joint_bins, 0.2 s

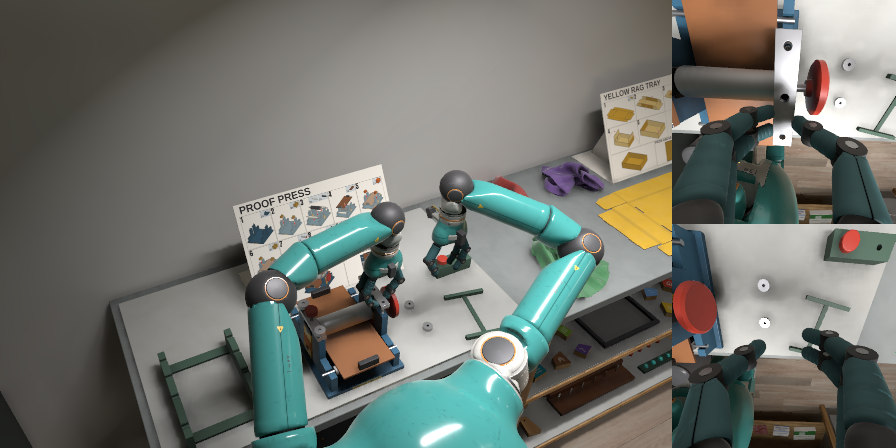R joints 114 105 -56 116 -63 108 -45, 388 -356 185, 1 -1 -100, 0 -100 1, 39, tips 0 -29 145, 12 28 147, -12 27 147. L joints 150 17 -83 72 -60 90 -11, 401 -175 172, 4 0 -100, -12 -99 0, 16, tips 0 16 144, 12 -17 145, -12 -17 145. Torso joints 375. Base. Camera -372 443 1177, 65 -42 -63, -54 -84 0

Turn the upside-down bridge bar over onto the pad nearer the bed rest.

128 128 128 128 128 128 128 80 128 128 128 128 128 128 128 128 128 129 128 129 125 129 130 127 2 128 128 128 128 128 128 128 128 128 128 128 128 128
